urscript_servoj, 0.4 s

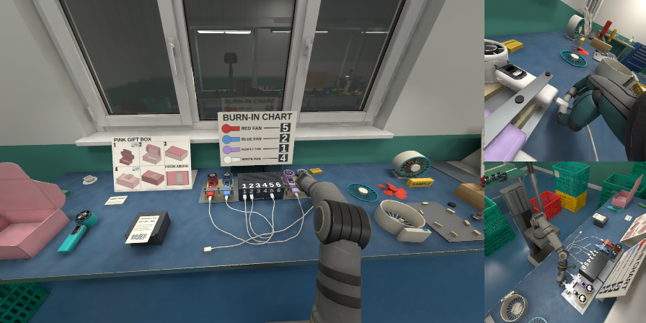R joints 20 39 8 81 122 -43 -60, 609 -227 42, 40 -2 -92, 2 -100 3, 1, tips 14 29 90, 15 47 91, 6 38 52. Torso joints 363. Base. Camera 28 155 617, 85 -4 -53, -4 -100 0
servoj([0.3448, 0.6724, 0.1333, 1.4147, 2.1210, -0.7434, -1.0452])
rq_move(251)
set_thumb([0.014, 0.029, 0.090])
set_index([0.015, 0.047, 0.091])
set_middle([0.006, 0.038, 0.052])
set_torso([0.363])
set_base([0.000, 0.000, 0.0000])

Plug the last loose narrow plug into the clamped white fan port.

servoj([0.3516, 0.6645, 0.1376, 1.4284, 2.1156, -0.7214, -1.0586])
rq_move(255)
set_thumb([0.019, 0.050, 0.076])
set_index([0.020, 0.028, 0.076])
set_middle([0.006, 0.038, 0.053])
set_base([0.000, 0.000, 0.0001])
